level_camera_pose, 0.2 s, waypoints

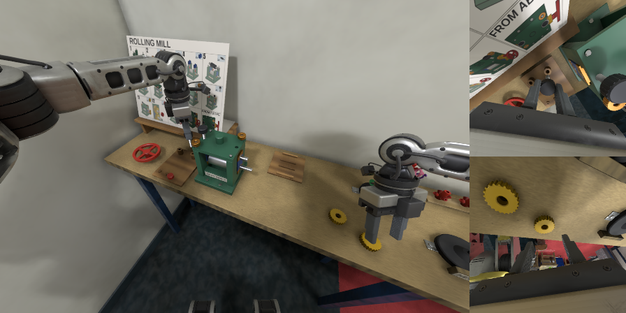R 355 394 138, 6 86 -50, 99 0 12, 55. L -162 320 447, 0 100 0, 32 0 -95, 28. Base. Camera 1292, 0 70 72, 100 0 0
R589599284506586450599500512055 L459580362500600500532500405028 B500500500

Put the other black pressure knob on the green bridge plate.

L459567362500600500566500425018
